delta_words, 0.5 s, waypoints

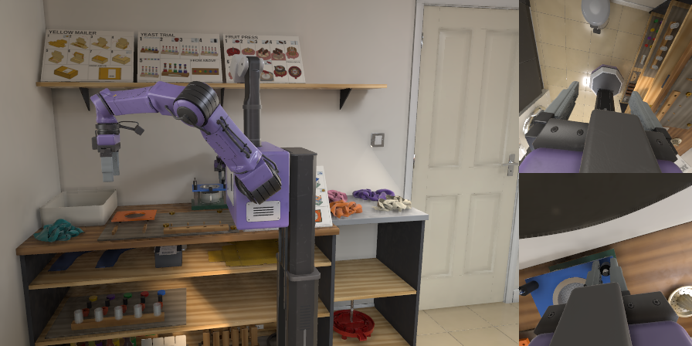R -211 433 2206, -3 94 34, 100 0 8, 19. L -447 209 1158, 0 100 0, -18 0 98, 94. Base. Camera 1417, 0 17 98, 100 0 0

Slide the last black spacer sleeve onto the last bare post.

R down 1 away 1 open 15 L away 1 B500500500
